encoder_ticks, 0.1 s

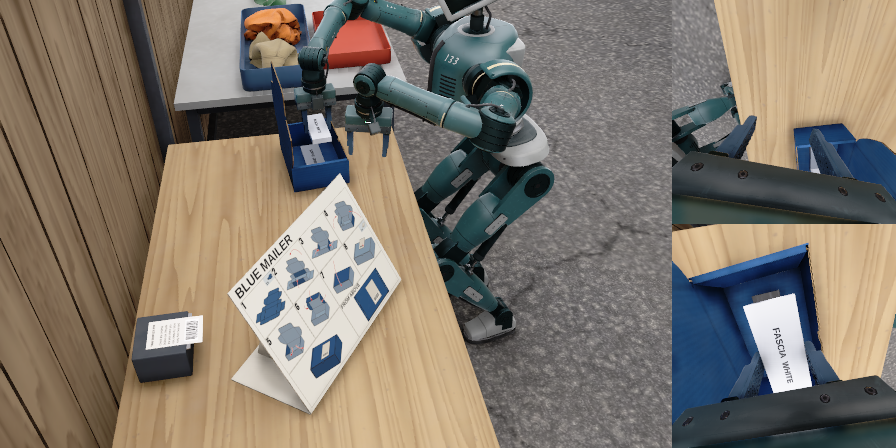R joints 117 5 -116 73 -56 78 -31, 501 6 125, 0 0 -100, -100 1 0, 54. L joints 120 62 -100 104 -67 96 -66, 421 276 191, 1 -14 -99, 94 -34 6, 74. Torso joints 253. Base. Camera 772 1666 1086, -14 -77 -62, -97 22 -5
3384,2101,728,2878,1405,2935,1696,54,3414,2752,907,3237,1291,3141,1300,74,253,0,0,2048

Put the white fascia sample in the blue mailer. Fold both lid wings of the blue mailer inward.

3384,2104,728,2880,1405,2935,1696,40,3413,2747,906,3233,1290,3144,1301,74,253,0,0,2048
